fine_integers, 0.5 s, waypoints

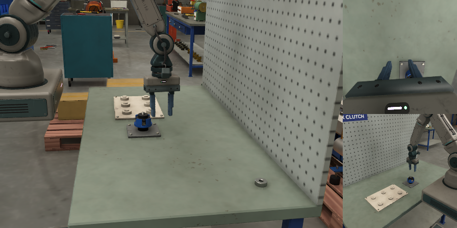R 507 -87 100, 1 -7 -100, -100 -7 0, 46. Base. Camera 316 -1242 498, 18 93 -33, 98 -18 2
50696,-8721,9994,22627,-21067,822,4594,0,0,0

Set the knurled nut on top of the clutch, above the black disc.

61585,-25595,10082,23945,-17635,3120,4594,3,0,2
